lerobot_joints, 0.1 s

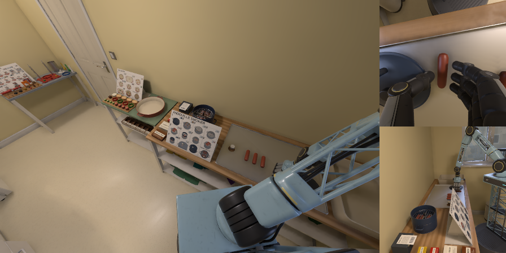R joints 76 42 10 124 -24 17 -87, 257 -480 56, 0 1 -100, 75 67 1, 38, tips 0 -31 176, 30 30 178, 0 30 178, -30 29 178. Torso joints 603. Base. Camera 19 191 933, 66 -9 -74, -13 -99 0
{"j1.pos": 76.3, "j2.pos": 42.0, "j3.pos": 10.1, "j4.pos": 123.9, "j5.pos": -24.0, "j6.pos": 16.7, "j7.pos": -87.4, "grip.pos": 25, "thumb_x.pos": 0.0, "thumb_y.pos": -31.4, "thumb_z.pos": 176.0, "index_x.pos": 30.3, "index_y.pos": 29.9, "index_z.pos": 177.7, "middle_x.pos": 0.0, "middle_y.pos": 29.8, "middle_z.pos": 177.9, "ring_x.pos": -30.3, "ring_y.pos": 29.3, "ring_z.pos": 178.1, "t1.pos": 602.8, "forward.pos": 0.0, "left.pos": 0.0, "turn_left.pos": 0.0}

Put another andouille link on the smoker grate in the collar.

{"j1.pos": 75.0, "j2.pos": 44.2, "j3.pos": 8.6, "j4.pos": 123.3, "j5.pos": -24.6, "j6.pos": 14.5, "j7.pos": -86.5, "grip.pos": 25, "thumb_x.pos": 0.0, "thumb_y.pos": -31.9, "thumb_z.pos": 175.9, "index_x.pos": 30.3, "index_y.pos": 30.4, "index_z.pos": 177.6, "middle_x.pos": 0.0, "middle_y.pos": 30.3, "middle_z.pos": 177.9, "ring_x.pos": -30.3, "ring_y.pos": 29.7, "ring_z.pos": 178.0, "t1.pos": 602.9, "forward.pos": 0.2, "left.pos": 0.0, "turn_left.pos": 0.0}
